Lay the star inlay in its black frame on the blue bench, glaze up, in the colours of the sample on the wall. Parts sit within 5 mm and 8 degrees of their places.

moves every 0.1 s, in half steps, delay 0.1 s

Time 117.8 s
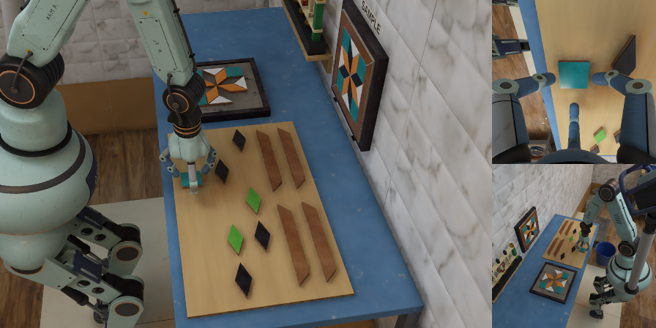C544 R475744492501600500594499465062t500461641i534519640m466520641e443601502

hold
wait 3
R498502501t500502500i498499500m501499500
R498506501t500505499i494497499m506496499
R500518500t500502499i499499500m501499500
R500526500t500504499i495497499m505497499
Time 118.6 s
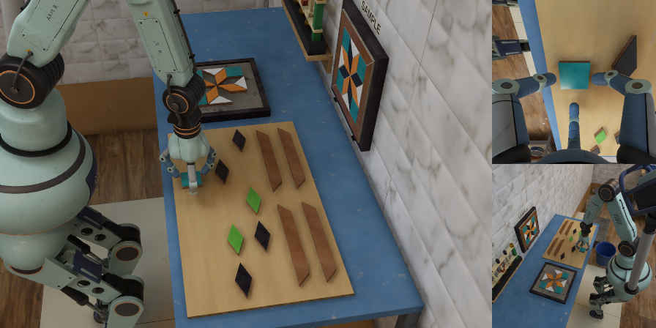C544 R474745492501600500594499465059t500463641i532519640m467519641e443602502

R500520500t500506498i493496497m508495497
Rt500507498i491495496m509494496
Rt500507498i491494497m508495497
Rt500506497i493493496m504498497
Rm501500499
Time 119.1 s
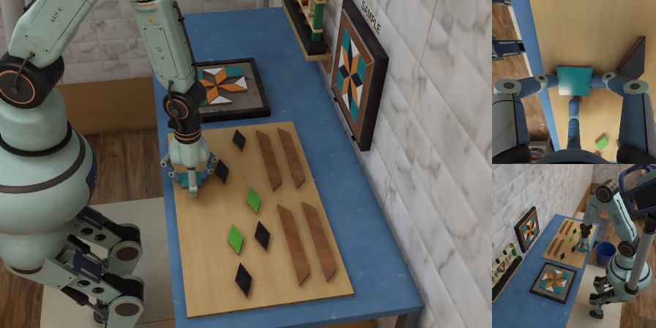C544 R474748492501600500594499465046t500466639i528519639m477513637e446604501

R500504500t500506497i494492496m501500499
R500504500t500508496i491490489m504498492
Rt500512491
R500502500t500512490i492490491
Rt500511492i494489495m500500498
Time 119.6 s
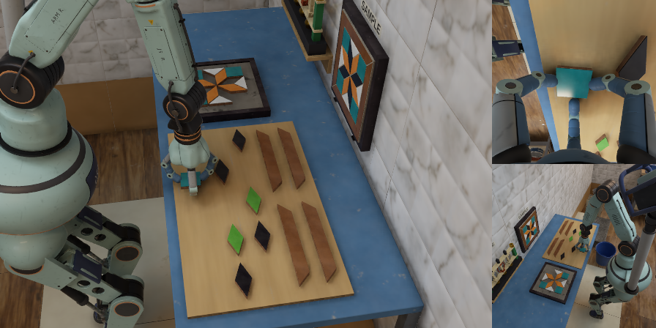C544 R474749492501600500594499465042t500466637i526519634m482511630e447604501

hold
hold
R500490500
R502480504
R506474519
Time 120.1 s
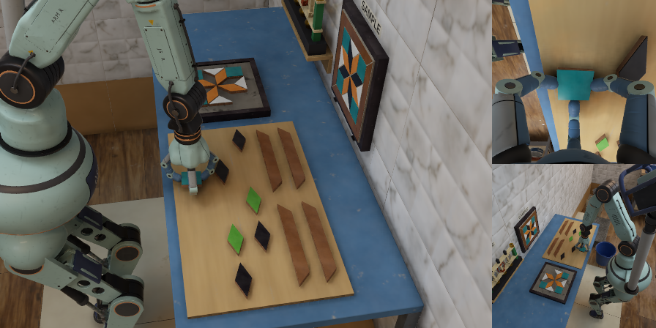C544 R475748492501600500594499465042t500467634i526520634m482510629e446604501

R513472538t500509496i494487495
R523470560500498500500
R530472576
R534478590500496500500
R535488592
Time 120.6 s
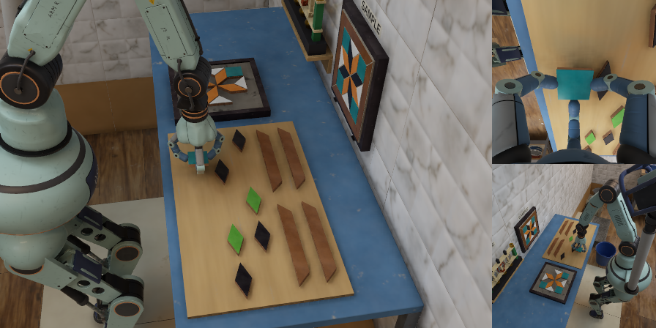C544 R479741505501600499594499466042t500467634i527519634m482510629e441600508

R537494595
R535498596502498499500
R535500596502496499500
R536502594i494487495
R537502595501498502500
